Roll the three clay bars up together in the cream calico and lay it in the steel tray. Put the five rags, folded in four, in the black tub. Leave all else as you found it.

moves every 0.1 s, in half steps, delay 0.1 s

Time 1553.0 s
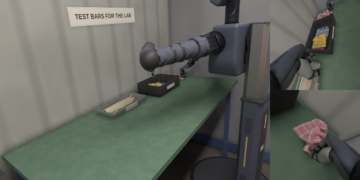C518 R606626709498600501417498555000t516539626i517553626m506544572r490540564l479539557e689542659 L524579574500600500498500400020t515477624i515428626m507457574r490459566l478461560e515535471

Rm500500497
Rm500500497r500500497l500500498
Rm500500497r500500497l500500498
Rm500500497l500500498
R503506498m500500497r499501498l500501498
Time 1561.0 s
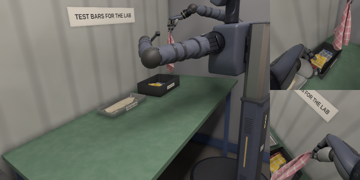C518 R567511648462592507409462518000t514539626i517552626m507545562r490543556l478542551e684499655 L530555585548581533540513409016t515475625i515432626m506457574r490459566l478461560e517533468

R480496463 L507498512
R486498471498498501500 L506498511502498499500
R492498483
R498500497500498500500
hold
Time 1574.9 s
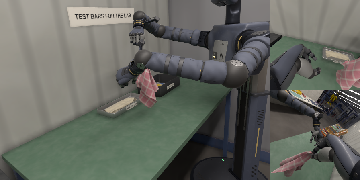C518 R507528514497598479484479403000t513539626i517551626m507545562r490543556l478542551e543510615 L489560473513570570598500482015t515474624i515432626m506457574r490459566l478461560e581544412

hold
hold
hold
L500500500
hold
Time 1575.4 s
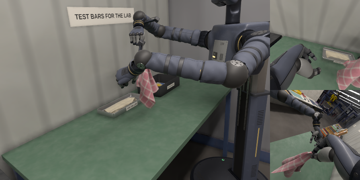C518 R507528514497598479484479403000t513539626i517551626m507545562r490543556l478542551e543510615 L489560473513570570598500482015t515474624i515432626m506457574r490459566l478461560e581544412

hold
hold
hold
hold
hold
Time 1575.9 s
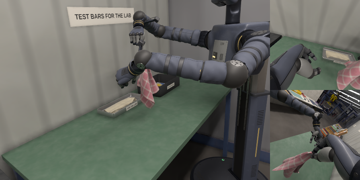C518 R507528514497598479484479403000t513539626i517551626m507545562r490543556l478542551e543510615 L488560473513570570598500482015t515474624i515432626m506457574r490459566l478461560e581544412

hold
hold
hold
hold
hold
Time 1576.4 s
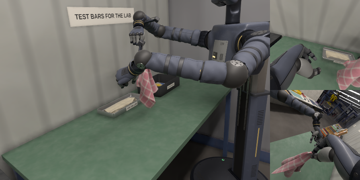C518 R507528514497598479484479403000t513539626i517551626m507545562r490543556l478542551e543510615 L488560473513570570598500482015t515474624i515432626m506457574r490459566l478461560e581544412

hold
hold
hold
hold
hold
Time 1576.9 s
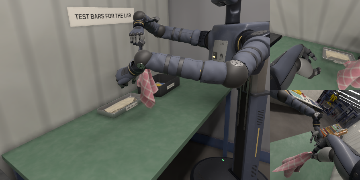C518 R507528514497598479484479403000t513539626i517551626m507545562r490543556l478542551e543510615 L488560473513570570598500482015t515474624i515432626m506457574r490459566l478461560e581544412

hold
hold
hold
hold
hold
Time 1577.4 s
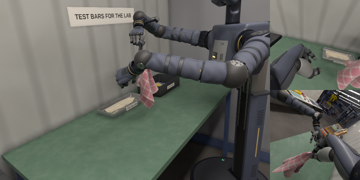C518 R507528514497598479484479403000t513539626i517551626m507545562r490543556l478542551e543510615 L488560473513570570598500482015t515474624i515432626m506457574r490459566l478461560e581544412

hold
hold
hold
hold
hold
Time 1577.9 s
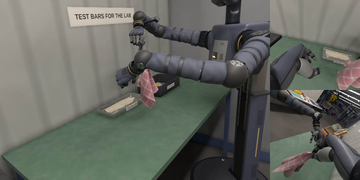C518 R507528514497598479484479403000t513539626i517551626m507545562r490543556l478542551e543510615 L488560473513570570598500482015t515474624i515432626m506457574r490459566l478461560e581544412

hold
hold
hold
hold
hold
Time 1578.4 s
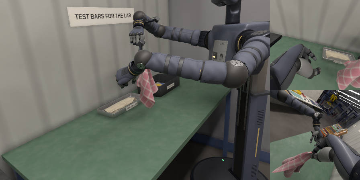C518 R507528514497598479484479403000t513539626i517551626m507545562r490543556l478542551e543510615 L488560473513570570598500482015t515474624i515432626m506457574r490459566l478461560e581544412

hold
hold
L498502514500506500500
L498506531500514497500
L496508545499520496500
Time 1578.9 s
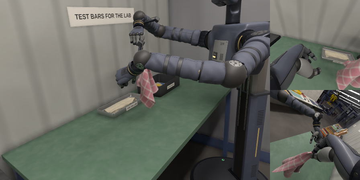C518 R507528514497598479484479403000t513539626i517551626m507545562r490543556l478542551e543510615 L488560475515570569598500479015t515474624i515432626m506457574r490459566l478461560e580544413

L496510551499522496500
L496510558502524496500
L496512561501526494500
L495512564501528494500
L495512566501528494500
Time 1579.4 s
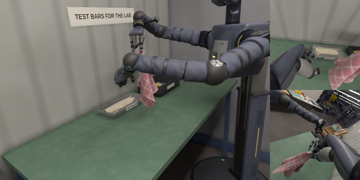C518 R507528514497598479484479403000t513539626i517551626m507545562r490543556l478542551e543510615 L488563489534569564591495458015t515474624i515432626m506457574r490459566l478461560e570544425

R500500500 L495512566499526496500
L494510562499524496500
L496510555499524496500
L497508550498522497500
L497508540498516497500
